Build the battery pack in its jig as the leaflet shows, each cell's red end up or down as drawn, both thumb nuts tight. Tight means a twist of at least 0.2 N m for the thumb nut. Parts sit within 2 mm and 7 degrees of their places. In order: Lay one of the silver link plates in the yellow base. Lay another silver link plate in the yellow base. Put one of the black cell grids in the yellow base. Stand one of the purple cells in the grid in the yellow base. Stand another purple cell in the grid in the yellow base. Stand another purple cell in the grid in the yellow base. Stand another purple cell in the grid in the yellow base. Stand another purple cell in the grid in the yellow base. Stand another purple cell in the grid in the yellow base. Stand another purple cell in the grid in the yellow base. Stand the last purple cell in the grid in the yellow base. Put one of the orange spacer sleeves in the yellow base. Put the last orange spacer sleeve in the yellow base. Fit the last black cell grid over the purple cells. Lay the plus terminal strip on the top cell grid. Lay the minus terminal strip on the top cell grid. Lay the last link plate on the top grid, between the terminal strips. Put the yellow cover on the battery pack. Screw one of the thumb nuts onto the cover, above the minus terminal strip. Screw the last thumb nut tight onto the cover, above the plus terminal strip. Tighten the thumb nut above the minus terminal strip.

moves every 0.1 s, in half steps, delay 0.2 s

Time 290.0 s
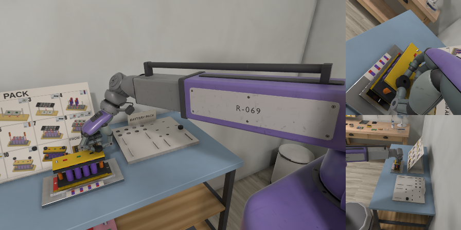C525 R440599392501600499407501463005t518529603i518564604m507535583r492530575l483531566e486546389

R505496497504612503500m500499496r500499496l501499496
R505498497504608503500m500499496r500499496l500499496
R504498495503606501500m500499496r500499496
R503498496503608501500m500499496r500499496l500500498
R503498496504610500500m500499496r500499496l500501498
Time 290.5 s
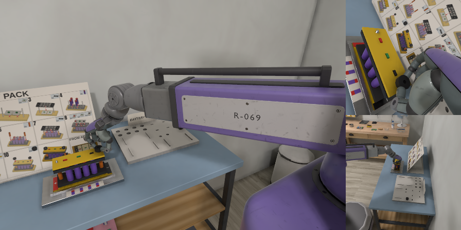C525 R442599392501600498425502566003t518530604i518564605m507532577r492529569l483530559e487545366

R503498496504616498500
R501498497504618498500m500500497r500500497
R501498497504618498500
R501498497504618498500
R499498498501620497500t500510495m500501498r500501498
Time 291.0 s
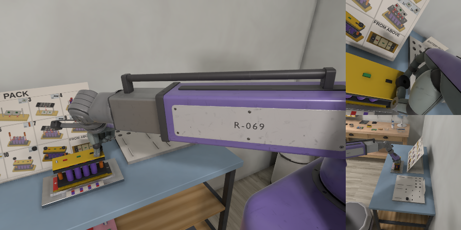C525 R442599391499600499506501600003t518530604i518564605m507532572r492528565l483531557e465546355

R499498498501620497500
R499498498500612496500
R499496498500576496500
R500496500498534496500
hold
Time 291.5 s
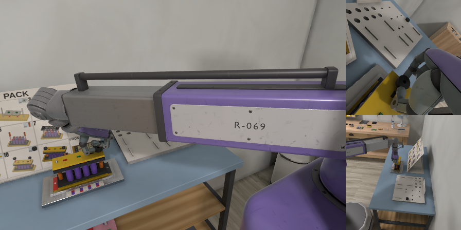C525 R441599390499600500588500548004t518530604i518564605m507533570r492529564l483531557e442546366

hold
R503498501500498500500t501508496i502490495
Rt500503498i501496498
Rt500499500i500501500r500499500
R503494501r500499500
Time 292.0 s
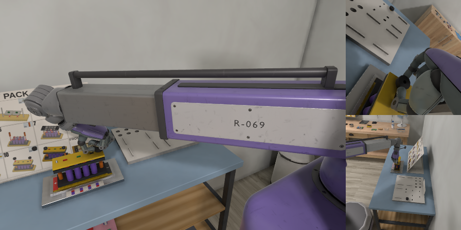C525 R441599390500600500591500542004t518530604i518565605m507533570r492529564l483531557e441546367

R503480501500498500500t500499500i500501500r500500499
R505466504t500499500r500501500
R515460515500492500500t500497500i500503500
R531464531500484500500t499494500i499506500m500501508r499501505l500500506
R547478549500472500500t499495500i499505500m500501511r499501506l500500505
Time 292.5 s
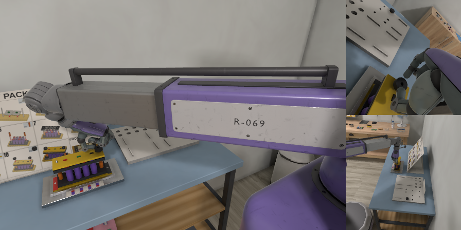C525 R442595391500600500590500543006t518529604i518566605m507533570r493529565l483531557e443542367

R559492563500466500500m500502511l499501509
R565504569500464500500m499503508r500501503l500501505
R567512573502462499500m499502506r500501503l500501505
R566516571503460501500r500501503
R567516573503460501500r499501503
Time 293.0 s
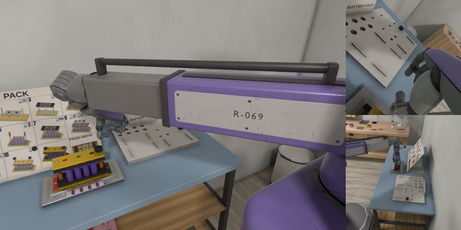C525 R456592408501600499573500568016t517523604i517572605m506535584r492530573l482532565e461540375

R567514573501462502500m500501502r499501503l500501502
R567516573500462500500l500501502
R567516573502462499500r500500502l500501502
R567516573503460501500
R567516573501460502500
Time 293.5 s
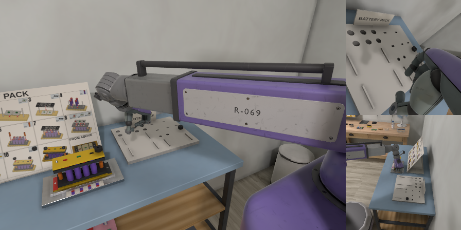C525 R473597426501600499546501589016t517523604i517572605m506536587r491531577l482533568e484544386

R567516573501462502500l500500501
R567516573503462501500
R567516573503462501500
R567516573501462502500l500500501
R566516571501462502500
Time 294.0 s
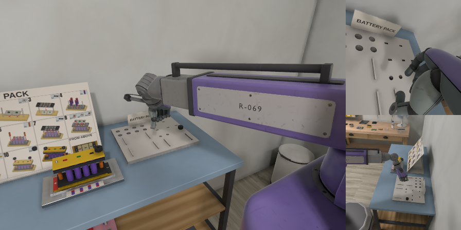C525 R488601443501600499515501599016t517523604i517572605m506536587r491531578l482533569e507548399

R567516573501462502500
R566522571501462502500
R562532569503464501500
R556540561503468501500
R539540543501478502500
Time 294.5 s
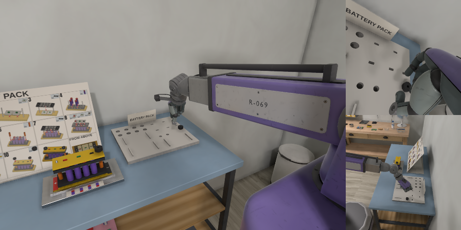C525 R506607463501600499478501598016t517523604i517572605m506536587r491531578l482533570e527553416

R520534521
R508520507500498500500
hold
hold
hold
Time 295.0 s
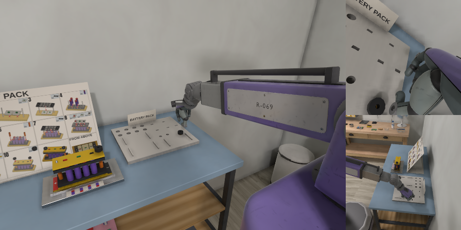C525 R511615470500600499468501595016t517523604i517572605m506536587r491531578l482533570e534559422

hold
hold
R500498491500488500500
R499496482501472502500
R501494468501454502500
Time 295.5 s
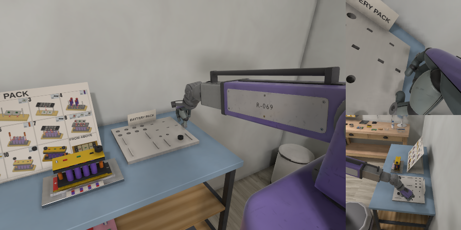C525 R511615469501600500466501594016t517523604i517572605m506536587r491531578l482533570e534559422

R500494459500442500500
R499492453500430500500
R499492453498426501500
R500492450498422501500
R497492449498422501500
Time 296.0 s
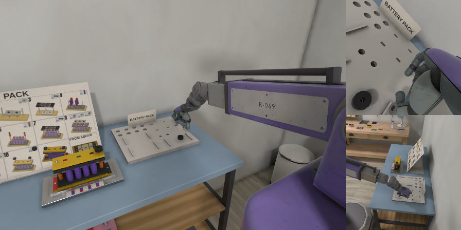C525 R510613460501600501428500569016t517523604i517572605m506536587r491531578l482533570e542557421

R498496451498426501500
R499500457496434502500
R501506468496450502500
R500512479498468501500
R501510490498484501500
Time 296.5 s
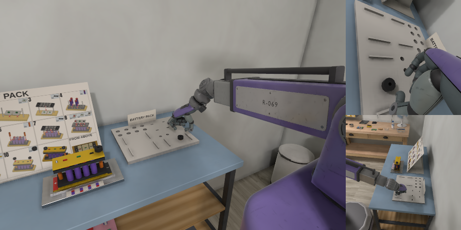C525 R510613448501600501401500513016t517523604i517572605m506536587r491531578l482533570e546557425

hold
R502498499
hold
R502500499
R502506499
R503512501
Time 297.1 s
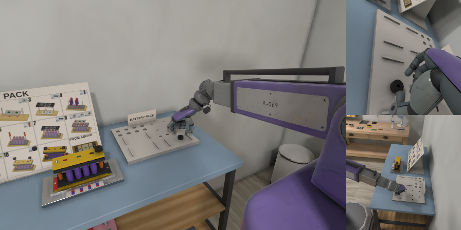C525 R510615446500600500400500502016t517523604i517572605m506536587r491531578l482533570e545559426

R501516502
R500520500
R502518499
R502512499
R502506499
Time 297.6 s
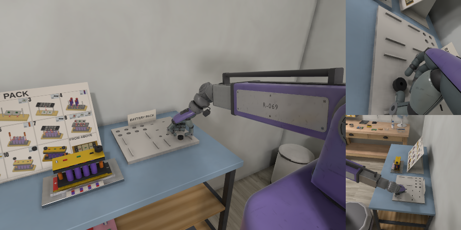C525 R510619446500600500400500502016t517523604i517572605m506536587r491531578l482533570e545563426

hold
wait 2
Rt500503500i500496500
Rt501505500i501495500
hold
Ri500495500
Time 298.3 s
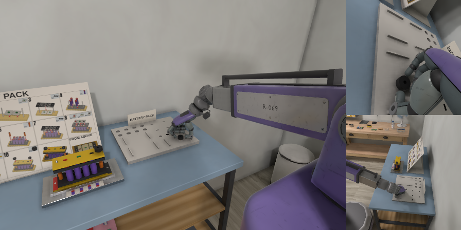C525 R510620446500600500400500502013t517525604i518569605m506536587r491531578l482533570e545564426

Rt500502500i500495499
Rt500502500i500497500
Rt500500499i501498499m500500499r500500499
Rt500504498i501495497m500498496r500499496l501499497
Rt500506497i501492496l502499496
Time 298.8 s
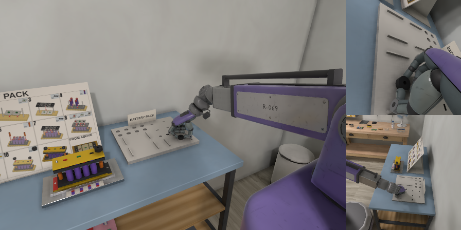C525 R510620446500600500400500502008t518528605i518566606m506536587r491531578l482533570e545563426

Rm500498496r500499496
R499488498t501508497i502491496m500498496r500499496l502500496
R495472496t501509497m500498496r500499496l501499496
R479456482500494500500m501499496r500499496
R453446464500488500500t500508496m501499496r500499496l501499496
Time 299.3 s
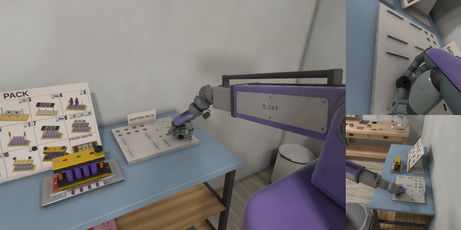C525 R509619446500600500400500503005t518529604i518564605m506534581r491530574l483531564e545561426

R429448450500484500500m500499496r500499496l501500496
R416458438500480500500m500499496r500499496
R412466434500478500500m500499496r500499496l500500498
R408468432498478501500m500500496r500500496l500500498
R409470433498478501500
